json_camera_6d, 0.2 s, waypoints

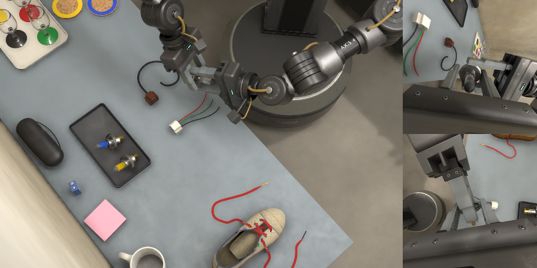R -9 -138 1307, 37 63 68, -49 76 -43, 44. L -10 -137 1308, -87 -18 45, -26 -60 -75, 45. Camera 1327, 1 -35 -94
{"right": {"position": [-0.009, -0.138, 1.307], "rotation": [0.785, 0.178, -0.593, -0.495, 0.756, -0.429], "gripper": 0.044}, "left": {"position": [-0.010, -0.137, 1.308], "rotation": [-0.407, 0.777, -0.480, -0.265, -0.603, -0.752], "gripper": 0.045}}

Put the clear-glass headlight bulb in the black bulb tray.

{"right": {"position": [-0.009, -0.138, 1.307], "rotation": [0.786, 0.177, -0.592, -0.494, 0.756, -0.430], "gripper": 0.031}, "left": {"position": [-0.010, -0.137, 1.308], "rotation": [-0.406, 0.777, -0.480, -0.265, -0.603, -0.752], "gripper": 0.031}}
